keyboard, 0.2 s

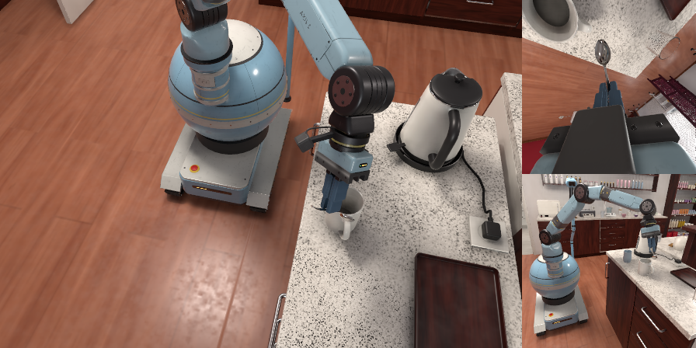R 133 659 405, -14 89 -44, 51 -32 -80, 7. Camera 868, 0 81 58, 100 0 0

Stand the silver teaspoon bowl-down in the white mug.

> d11 r3 w23 q6 j5 x3
